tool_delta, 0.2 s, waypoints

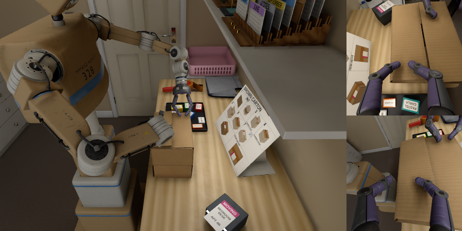R -86 643 749, -15 61 77, 97 24 0, 50, tips 0 -34 146, 0 33 146. L 37 653 895, 4 76 -65, -100 5 1, 16, tips 0 17 146, 0 -16 147. Base. Camera 872, -1 60 80, 100 2 0

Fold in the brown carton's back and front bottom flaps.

R496501502499499500507t500501500i500507501 L497500503500499500504t500504501i500500500 B500500500
